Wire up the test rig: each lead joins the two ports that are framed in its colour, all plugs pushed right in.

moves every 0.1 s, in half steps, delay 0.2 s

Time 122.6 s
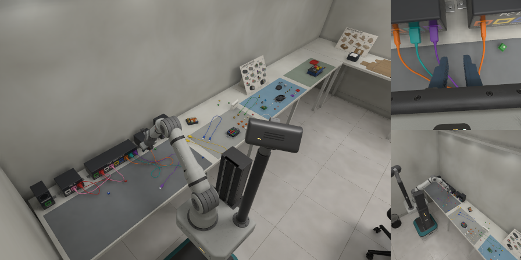C541 R428830570470591529570500571028e481709500

R607504549
R607504549500500500504
R607504549
R607504549
R604504546
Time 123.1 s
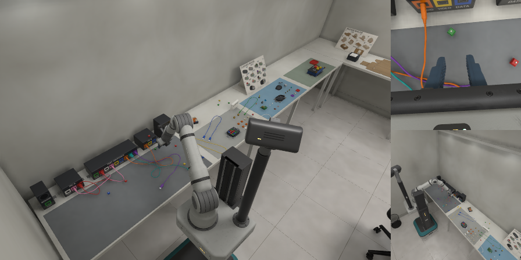C541 R456831583470591530570500571033e497710507

R599504543501500498503
R578502536
R556502526
R529502513
hold
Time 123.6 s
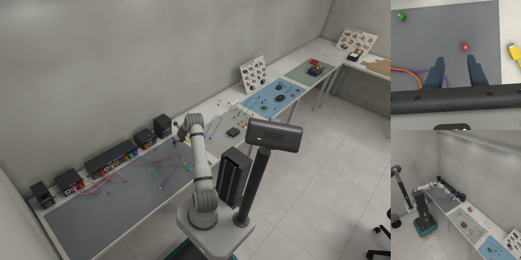C541 R480831594470591530570500571036e510713512

hold
hold
hold
R496508505500514500497
R490518511500530500494
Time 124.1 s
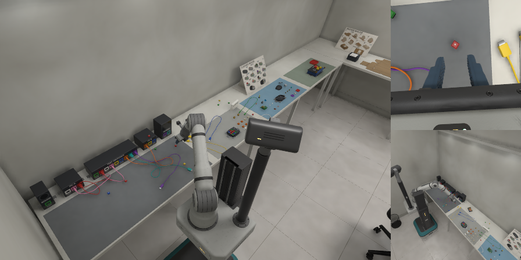C541 R483832595470591530570500571036e511714513

R484526515500544500500
R483530518502552501491
R484530517502552501500
R484528515499546502500
R487528514499544502500
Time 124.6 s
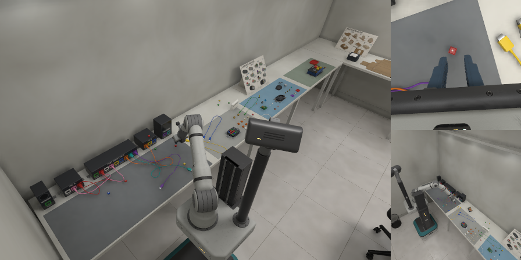C541 R480838599482591538589499545026e504718514

R490532511500540500500
R491538509502532501500
R493534506502520501500
R499524502500510500483
R500510500
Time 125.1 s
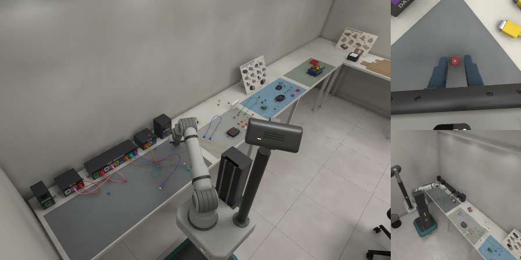C541 R477846602494591542599500513026e498726516

hold
hold
hold
hold
R499474497500498500495
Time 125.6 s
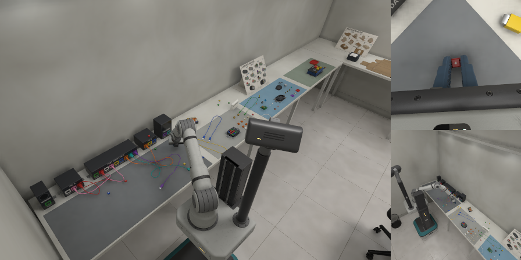C541 R477848602496591542599500510014e498728517

R493450492500494500500
R475434469500484500500
R454436443500470500500
R431440435500460500500
R418448440498458499500
